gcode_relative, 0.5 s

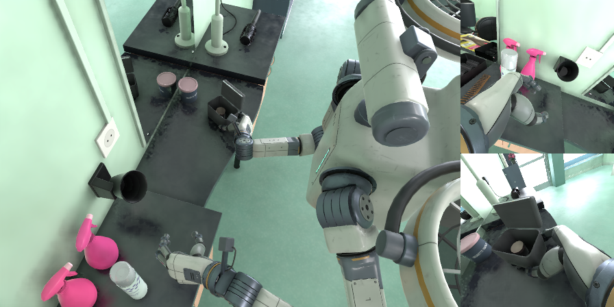R 397 -265 24, 71 -39 -58, -48 -88 -1, 64, tips 16 11 125, 23 90 127, 6 89 125, -9 40 58, -21 40 53. L 373 262 205, 40 -70 -59, -87 -49 0, 52, tips 15 -13 124, 24 -80 126, 6 -81 126, -10 -41 66, -21 -39 59. Camera 228 479 973, 11 -54 -84, -96 -28 5

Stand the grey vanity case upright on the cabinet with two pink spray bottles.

T1 G91 G1 X-0.3 Y18.3 Z27.9 A-0.1 B-0.1 C2.2 S49.2
T1 M100 (ring) 0.0 2.8 -1.7
T1 M100 (little) -0.5 1.2 -1.2
T2 G91 G1 X0.0 Y0.0 Z0.0 A0.0 B0.0 C0.0 S52.7
